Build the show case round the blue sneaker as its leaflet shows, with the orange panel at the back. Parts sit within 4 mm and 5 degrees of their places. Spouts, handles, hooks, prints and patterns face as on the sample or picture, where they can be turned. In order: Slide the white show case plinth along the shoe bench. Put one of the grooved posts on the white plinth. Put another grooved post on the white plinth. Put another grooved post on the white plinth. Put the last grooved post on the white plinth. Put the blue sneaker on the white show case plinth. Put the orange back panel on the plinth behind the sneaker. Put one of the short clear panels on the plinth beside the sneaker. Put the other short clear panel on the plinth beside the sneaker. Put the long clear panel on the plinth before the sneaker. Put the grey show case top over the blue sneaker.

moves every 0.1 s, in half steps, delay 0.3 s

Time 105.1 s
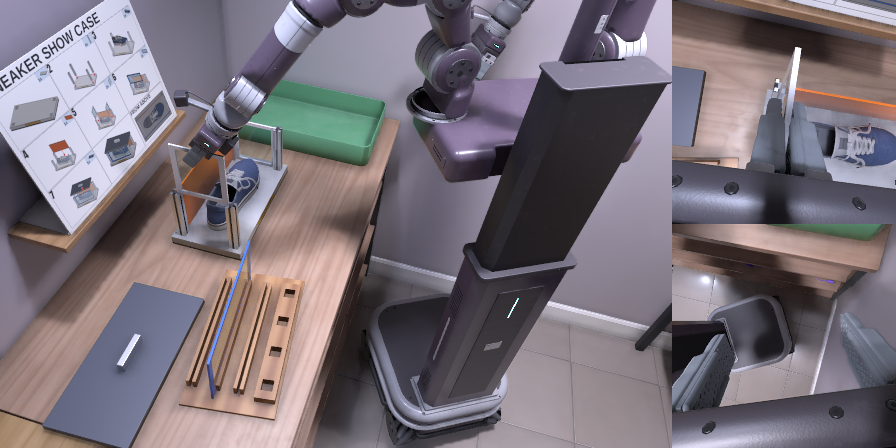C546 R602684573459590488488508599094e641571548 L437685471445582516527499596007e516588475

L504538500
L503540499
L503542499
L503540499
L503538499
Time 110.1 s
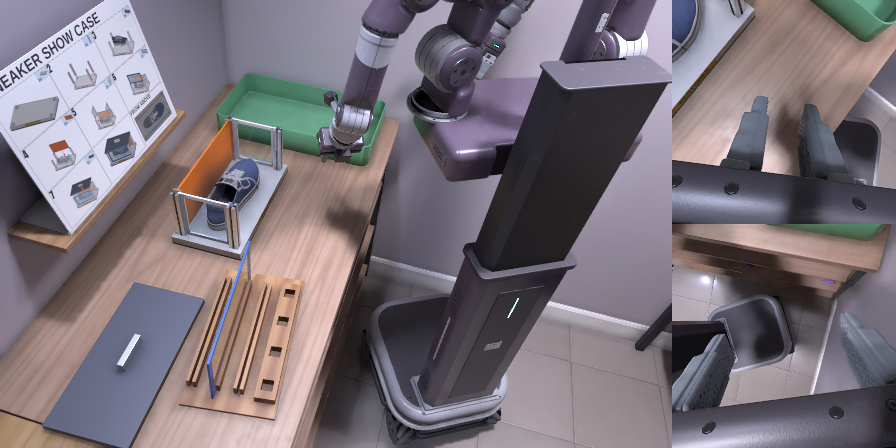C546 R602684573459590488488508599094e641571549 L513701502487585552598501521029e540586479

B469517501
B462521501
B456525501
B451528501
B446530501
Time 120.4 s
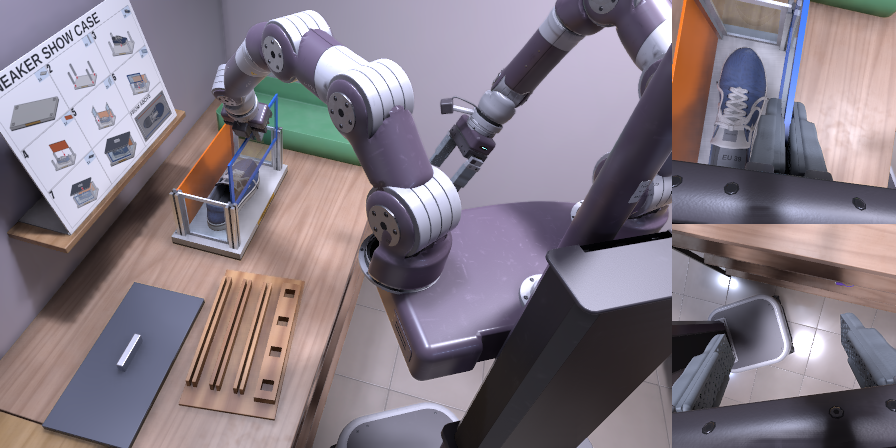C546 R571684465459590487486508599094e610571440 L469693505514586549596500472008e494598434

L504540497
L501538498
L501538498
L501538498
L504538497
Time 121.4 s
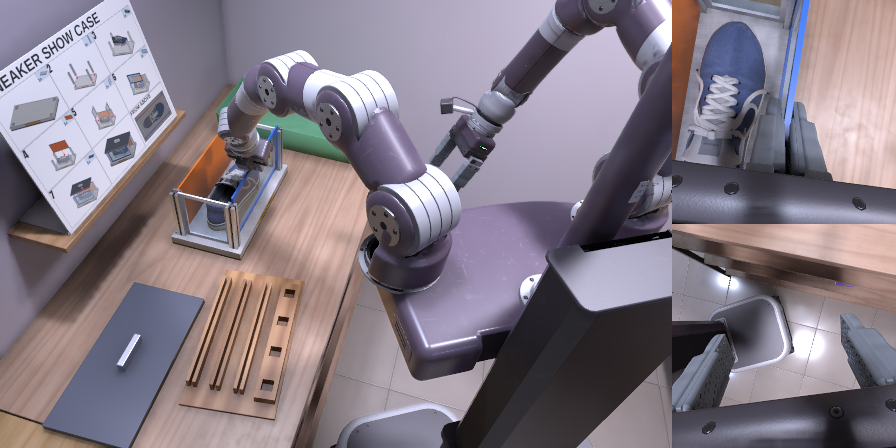C546 R571684465459590487486508599094e610571440 L470716505514586549596500472008e491616438

hold
hold
L503502499500500500518
hold
hold
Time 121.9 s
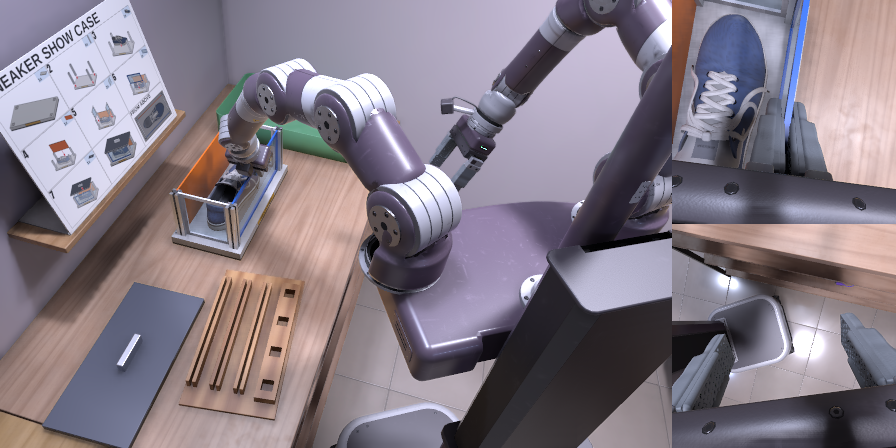C546 R571684464459590487486508599094e610571441 L470719505514586549596500472008e490619438

hold
L502494496
L502480496
L501460498
L502438496500498500500
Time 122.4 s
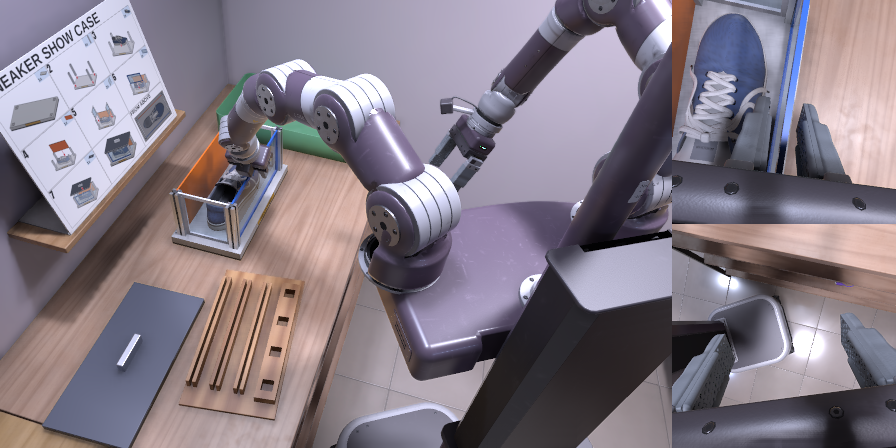C546 R571684465459590487486508599094e610571440 L470720505514586549596500472026e490619438

L499424488500494500540
L488428467500484500540
L475440444501474498540
L466460426501468498528
Re498500504 L463480418500464500500e504470448
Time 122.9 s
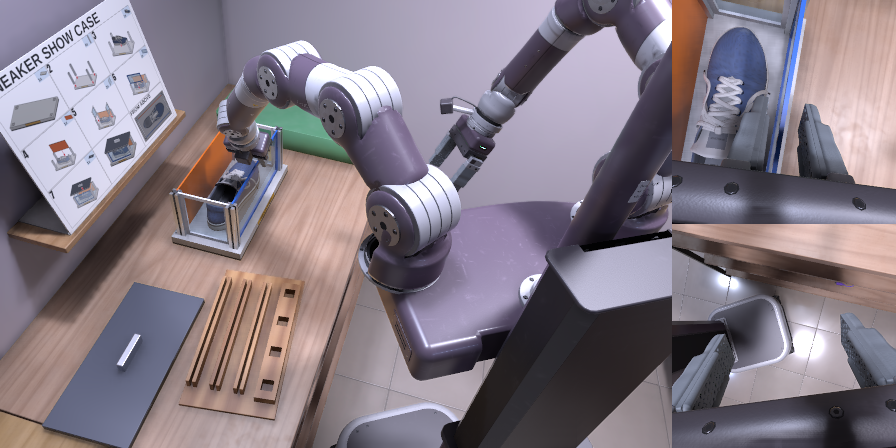C546 R571684465459590487486508599094e610571441 L469708504513586549597500474044e492608436

L459494414500462500500
L458502411502462501500
L456510407502462501500
L454516402500462500500
L452520401500462500500
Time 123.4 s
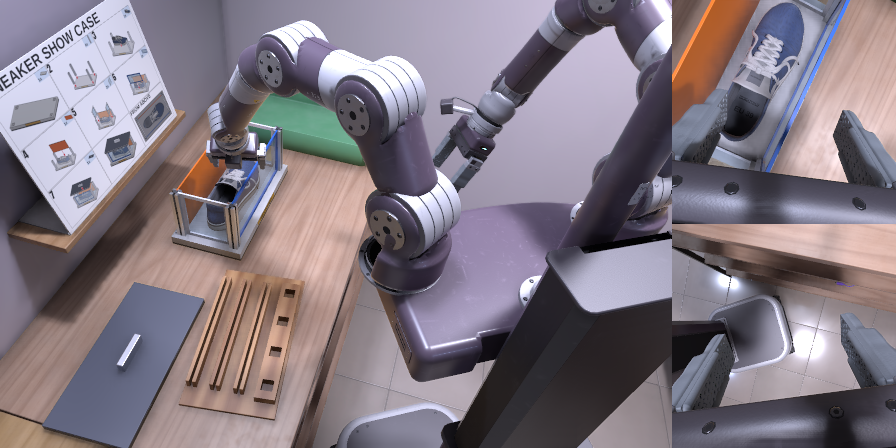C546 R571684464459590487486508599094e610571441 L460699485498585552600500504094e493596423

L451526398502462501500
L452530397502460501500
L453532399501460503500
L451534398501462503500
L452538397499462502500
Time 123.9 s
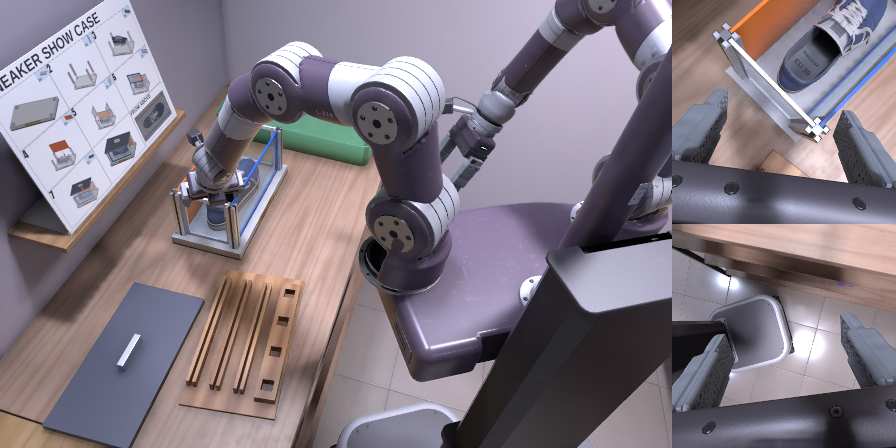C546 R571684465459590487486508599094e610571441 L446704460480584550592500538094e492598409

L453538399499462502500e484528465
Re499500502 L455538400501462503500e479530467
Re498500504 L453538399501460503500e480534465
L454540397501460503500
Re499500502 L456538398501462503500e480540465
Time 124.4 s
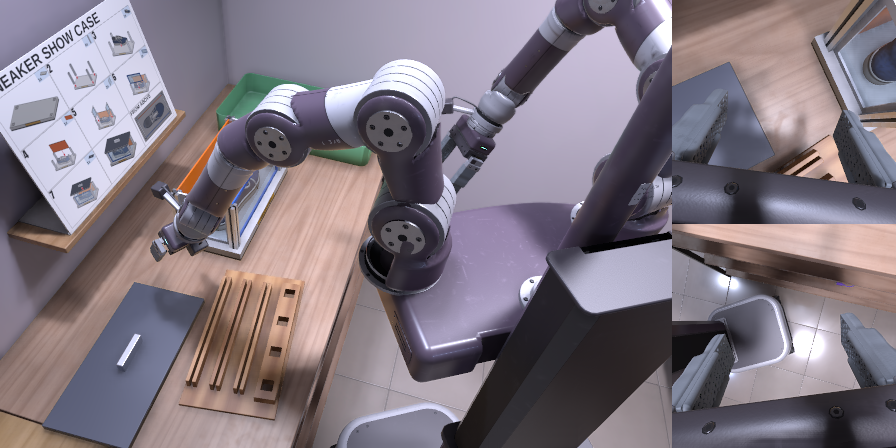C546 R571684465459590487486508599094e610571441 L433714433463584541574500568094e490607397

L456538398501460503500
L455538400498460504500
L458536406498464504500
L469526425499472502500
L480516451499482502500
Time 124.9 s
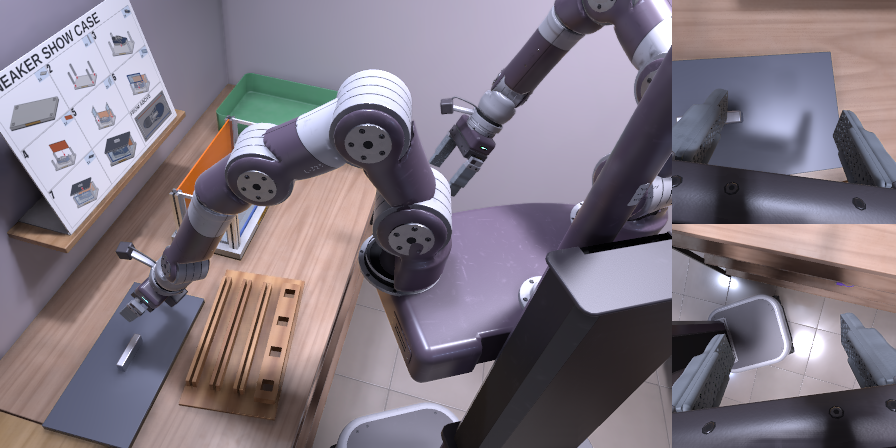C546 R571684464459590487486508599094e610571441 L420725407450582526545499589094e484617387

L490506475499490502500
hold
hold
hold
L503510499
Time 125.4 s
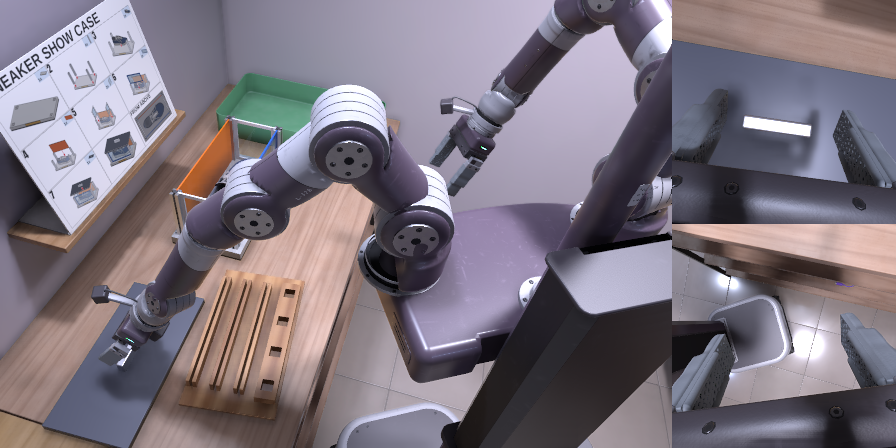C546 R571684464459590487486508599094e610571441 L412732391444582515525500597094e483626382

L501526498
L500540500
L502546501
L502540501502498501500
L503528499
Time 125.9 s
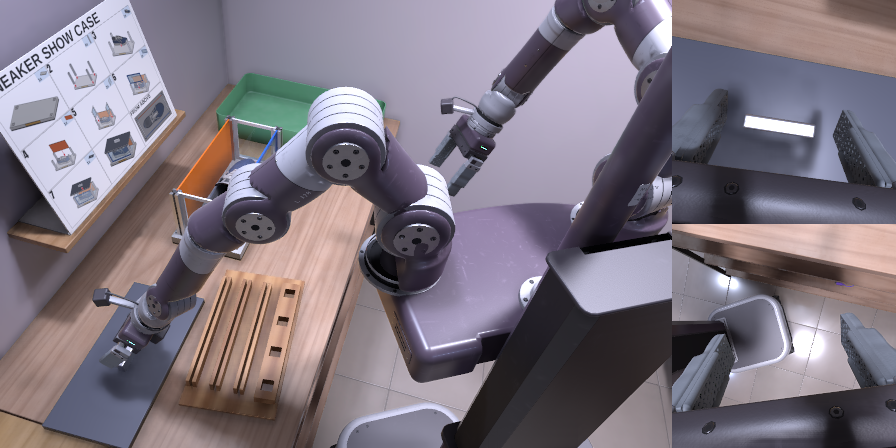C546 R571684464459590487486508599094e610571441 L412734391444582514525500597094e483629382

L501514498
hold
hold
L503496499500500500460
L503498499500500500460
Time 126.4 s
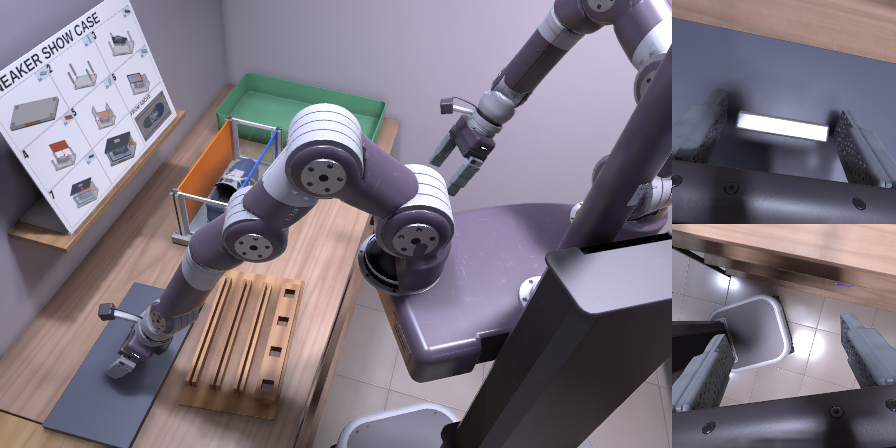C546 R571684465459590487486508599094e610571441 L412744391444582514524499597094e482638382

L503498499500500500460
L503498499500500500490
L503498499499500502490
L502498501499500502490
hold
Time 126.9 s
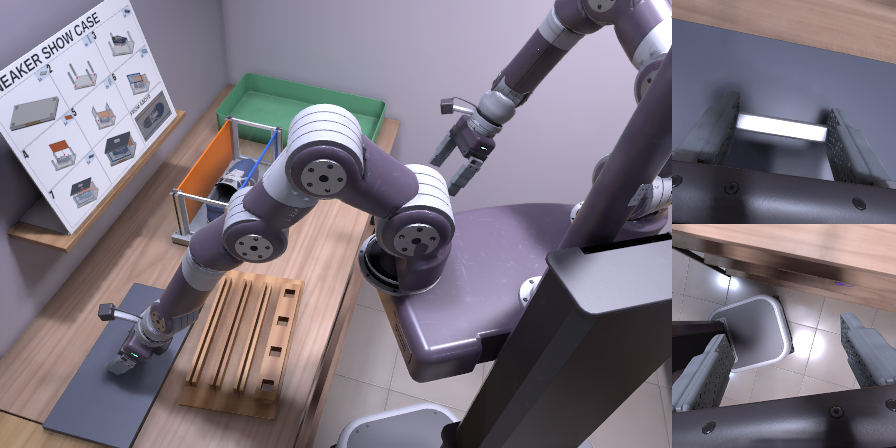C546 R571684464459590487486508599094e610571441 L412744391444582514524500597075e482638382

hold
hold
hold
hold
hold
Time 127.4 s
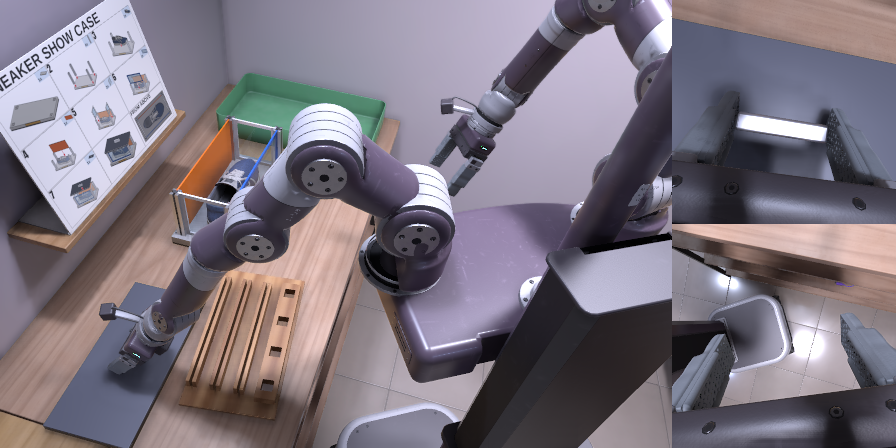C546 R571684464459590487486508599094e610571441 L413744391444581514524499597075e483638382

hold
hold
hold
hold
L500482500
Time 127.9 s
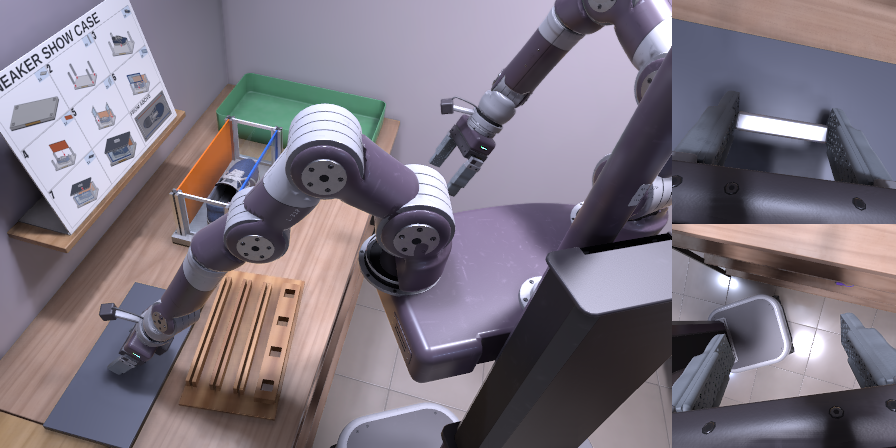C546 R571684464459590487486508599094e610571441 L412744391444581514524499597075e483638382

L502462505498500499500
L506434523499500497500
L516412544498502495500
L517402558498502490500
L518406566497502487500
L515408566497502492500
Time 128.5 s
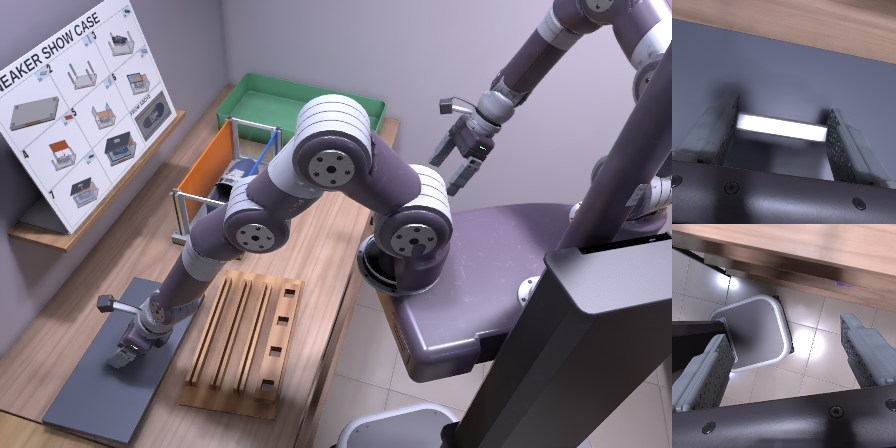C546 R570684464459590487486508599094e610571441 L413738393445582513524500597075e484632383

L514408568499502497500
L514410573
L519416577
L523426586503502504500
L527438595503502506500
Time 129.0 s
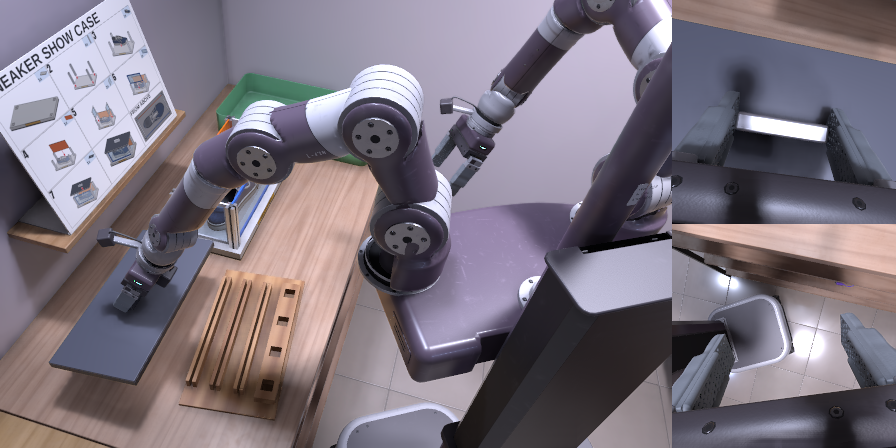C546 R571684465459590487486508599094e610571441 L417714410452587511525501597075e486607393

L532452600e536488539
L535464602503504504500e523490543
Re499500502 L536474604503504506500e524502544
L538482605
L541486604503502504500
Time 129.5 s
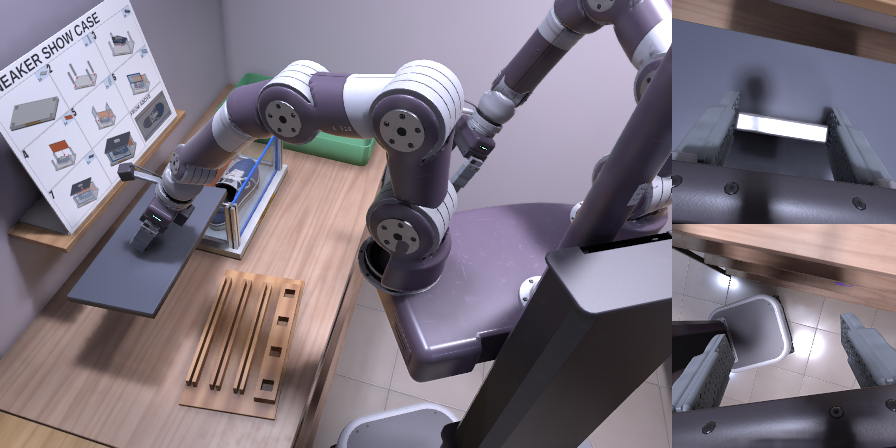C546 R571684465459590487486508599094e610571441 L423697433450586512524501597075e496599402

L542486607503502504500
L542492603503504504500
L542494603504504505500
L540496602
L541496604503502504500
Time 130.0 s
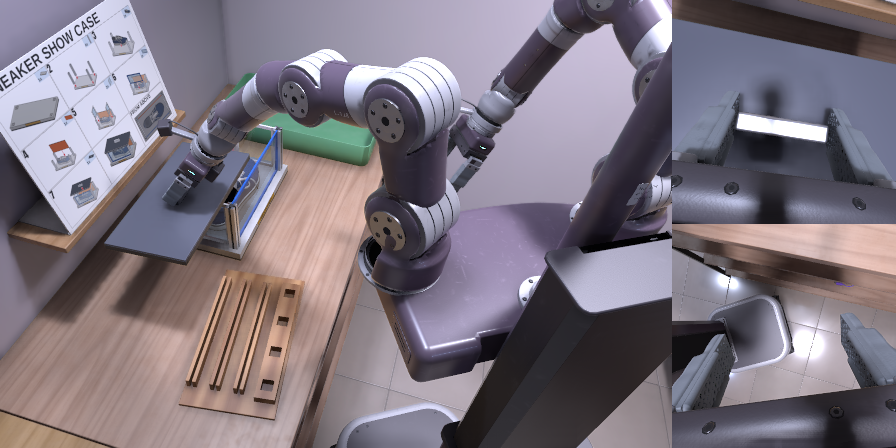C546 R571684465459590487486508599094e610570442 L433694461447584513525501597075e502602415

L539500603
L538502601
L535504593
L530508576
L521516547
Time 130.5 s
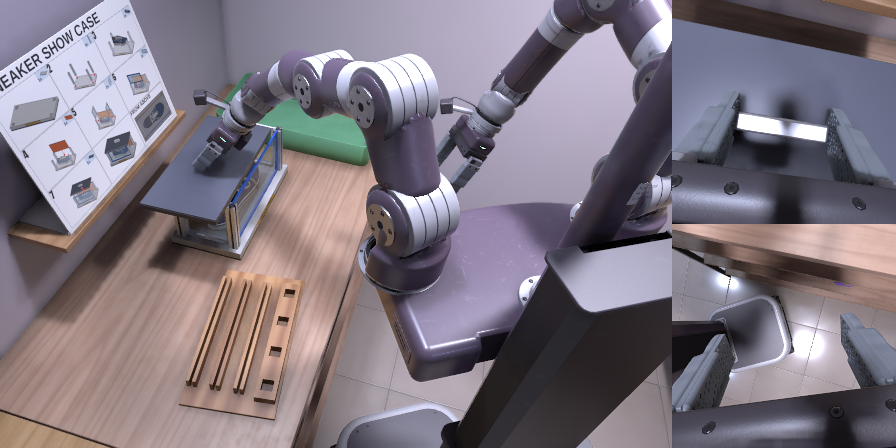C546 R571684465459590487487508599094e610570441 L443695489444582514526501597075e506610431

L511518522
L506510505501502503500
hold
Re497502505 Le501512498
hold
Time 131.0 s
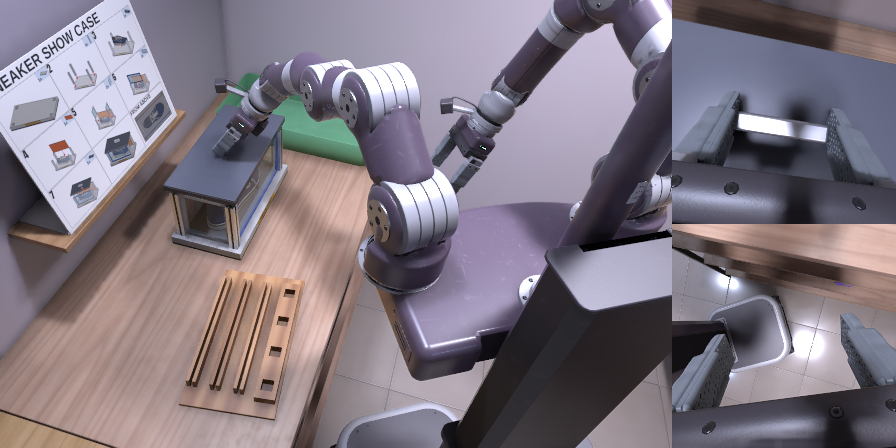C546 R571684465459590487486508599094e610570441 L449700507444582515526501596075e508620442

hold
L501504498502500501500
L501512498
L502516496e496506507
L503512499e495502509
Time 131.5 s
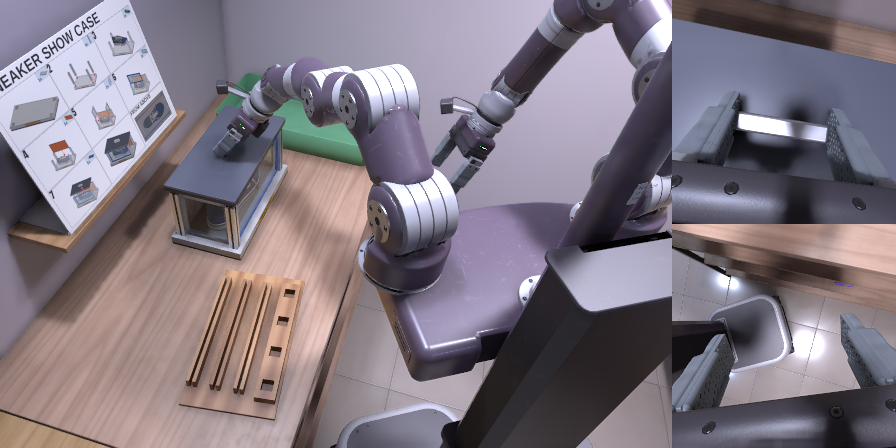C546 R571684465459590487486508599094e609570442 L449701507444581515527501596075e508622441

L504512497
L504512497
L504502497
L504496497
hold
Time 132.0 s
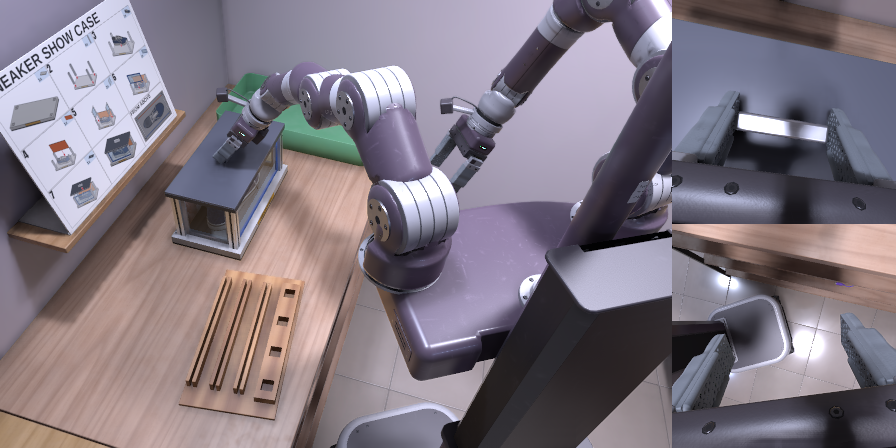C546 R571684465459590487486508599094e609570442 L449706507444581515527500596075e507624443

hold
L501498498500502500519
hold
hold
hold
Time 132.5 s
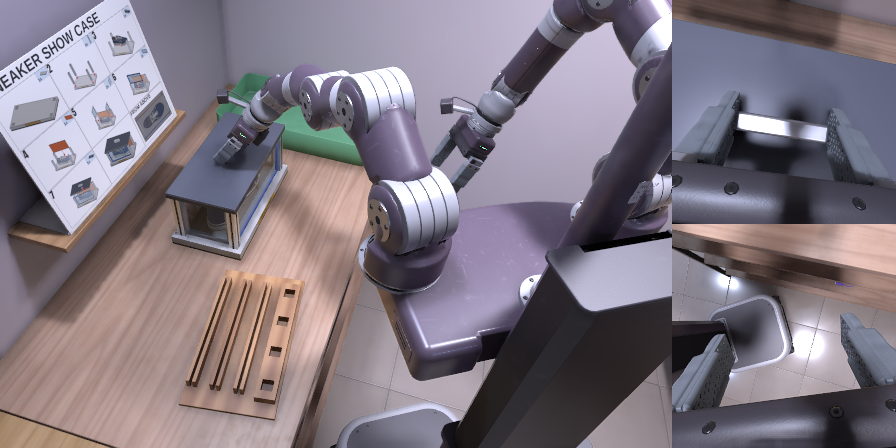C546 R571684465459590487486508599094e609570442 L449706507444581515527500596076e507625443

L504492497
L504480497
L504460497
L506438497
L518426491
L536422487
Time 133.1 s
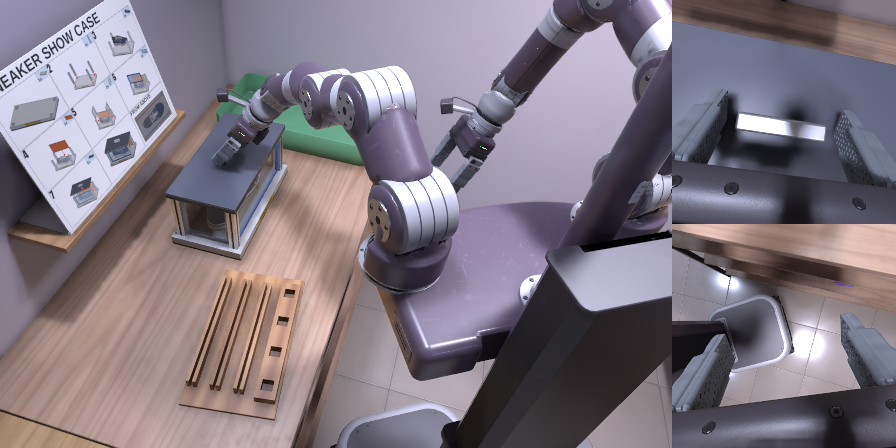C546 R571684465459590487486508599094e609570442 L449705507444581516528500596094e507623443

L551426484500498500500
L557432482
L549446485
L535462489
L520478492
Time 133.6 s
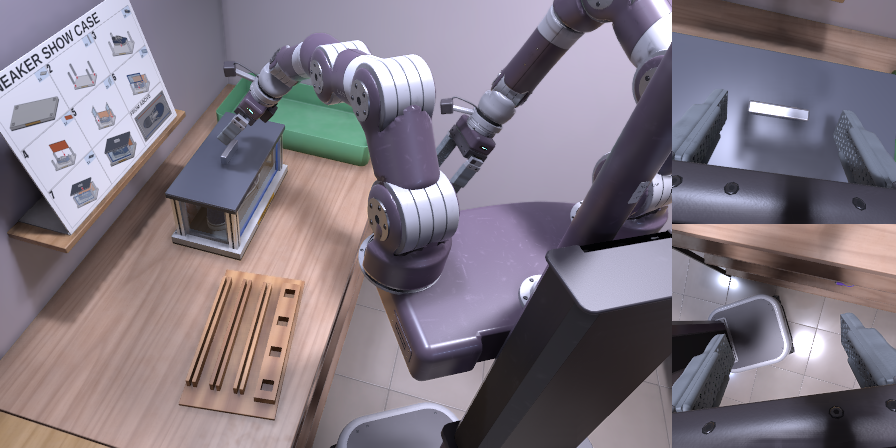C546 R571684465459590487486508599094e609570442 L456686505443581516528500596094e512607438

hold
L504498497
hold
hold
hold
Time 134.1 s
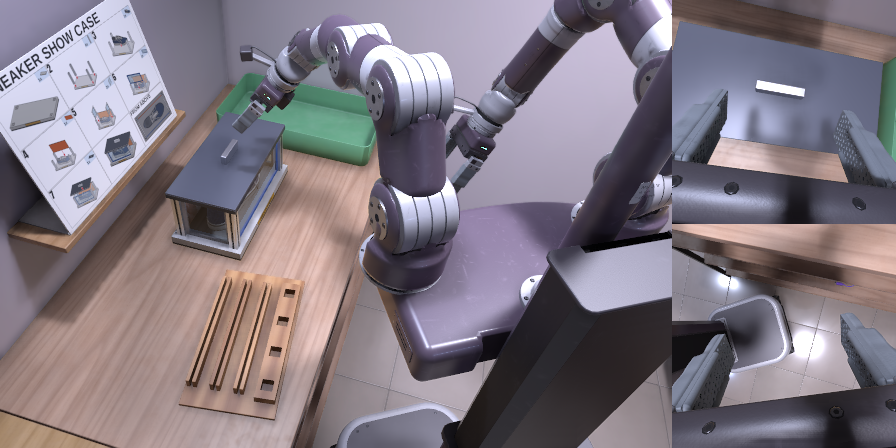C546 R571684465459590487486508599094e609570442 L463677503443581516527500596094e517600435

hold
hold
hold
L501498498
hold
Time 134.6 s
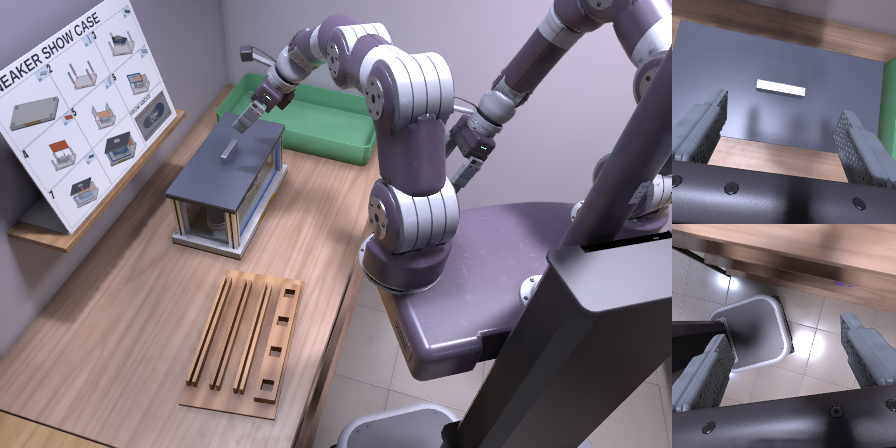C546 R571684465459590487486508599094e609570442 L464678503443581516527500596094e517600435

hold
hold
hold
hold
hold
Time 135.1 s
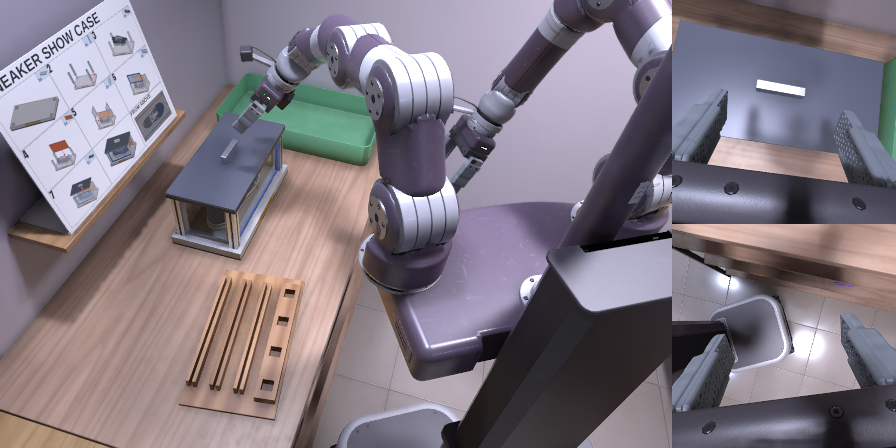C546 R571684465459590487486508599094e609570442 L464678503443581516527500596094e517600435

done
